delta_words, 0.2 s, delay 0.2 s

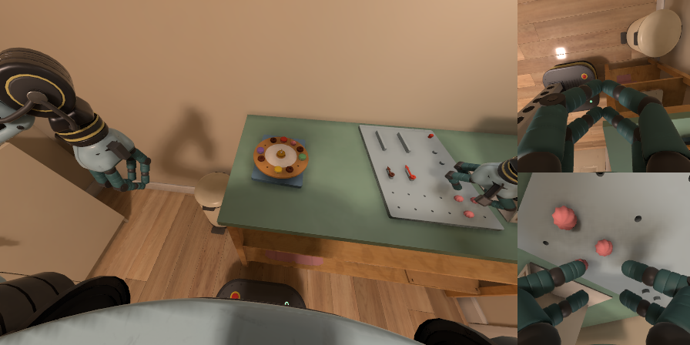R 592 419 254, 30 92 23, -62 0 79, 33, tips 19 -25 109, 19 25 109, -19 25 109, -19 -24 109. L -285 329 229, 1 100 0, 28 0 96, 0, tips 18 5 130, 19 -8 130, -19 -8 130, -19 5 130. Base. Camera 456, 0 80 61, 100 0 0

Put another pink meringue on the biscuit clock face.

R left 1 down 16 cw 1 close 11t500504498i500494497m500495498r500506497 L right 0t500499499i500503498m500504499r500496499 B500500500
